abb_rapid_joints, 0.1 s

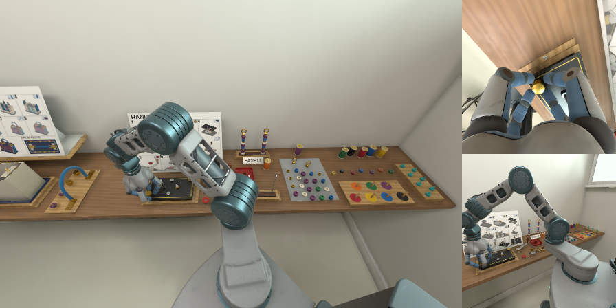R joints 35 -59 33 98 4 49 138, 574 61 54, 0 -4 -100, -44 -90 4, 32, tips 0 -25 157, 25 0 156, 0 26 157, -26 0 157. Torso joints 568. Base. Head -43 45. Camera -1 107 743, 52 -48 -71, -68 -73 0
MoveAbsJ [34.6,-59.1,33.5,98.1,3.5,49.4,137.9], vmax, fine, tool0;
g_MoveTo 32.1;
Set_thumb [0.0,-25.4,156.5];
Set_index [25.2,0.0,156.5];
Set_middle [0.0,25.6,156.9];
Set_ring [-25.5,0.0,156.9];
Set_torso [568.2];
Set_base [0.0,0.0,0.0];
Set_head [-43.1,45.0];

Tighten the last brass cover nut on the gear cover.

MoveAbsJ [34.6,-59.2,33.5,98.2,3.6,49.4,137.8], vmax, fine, tool0;
g_MoveTo 36.7;
Set_thumb [0.0,-27.9,157.2];
Set_index [26.7,0.0,156.5];
Set_middle [0.0,27.8,157.3];
Set_ring [-28.7,0.0,157.3];
